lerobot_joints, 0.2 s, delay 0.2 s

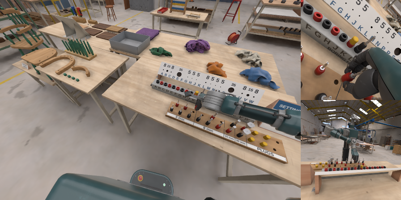R joints 87 55 -109 115 39 -66 90, 537 -189 78, 1 0 -100, 97 -23 1, 11, tips 15 31 124, 23 60 125, 6 55 125, -9 41 57, -21 41 52. Torso joints 738. Base. Camera 127 12 612, 59 13 -79, 22 -98 0
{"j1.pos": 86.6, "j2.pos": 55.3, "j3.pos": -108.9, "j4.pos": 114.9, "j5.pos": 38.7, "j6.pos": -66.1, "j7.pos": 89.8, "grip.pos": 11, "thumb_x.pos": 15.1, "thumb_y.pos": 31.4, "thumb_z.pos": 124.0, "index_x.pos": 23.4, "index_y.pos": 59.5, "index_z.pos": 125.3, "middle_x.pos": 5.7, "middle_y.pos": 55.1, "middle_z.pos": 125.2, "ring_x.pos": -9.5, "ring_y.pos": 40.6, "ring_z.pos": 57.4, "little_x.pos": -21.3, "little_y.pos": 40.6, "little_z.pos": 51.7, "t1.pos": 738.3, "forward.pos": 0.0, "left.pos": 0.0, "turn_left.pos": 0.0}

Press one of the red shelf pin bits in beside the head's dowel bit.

{"j1.pos": 91.9, "j2.pos": 57.4, "j3.pos": -108.7, "j4.pos": 106.7, "j5.pos": 47.5, "j6.pos": -61.0, "j7.pos": 79.1, "grip.pos": 0, "thumb_x.pos": 16.1, "thumb_y.pos": 52.5, "thumb_z.pos": 117.0, "index_x.pos": 21.9, "index_y.pos": 48.0, "index_z.pos": 121.3, "middle_x.pos": 5.7, "middle_y.pos": 46.6, "middle_z.pos": 120.7, "ring_x.pos": -10.4, "ring_y.pos": 42.6, "ring_z.pos": 55.9, "little_x.pos": -21.0, "little_y.pos": 40.7, "little_z.pos": 51.5, "t1.pos": 738.1, "forward.pos": 0.1, "left.pos": 0.0, "turn_left.pos": 0.0}
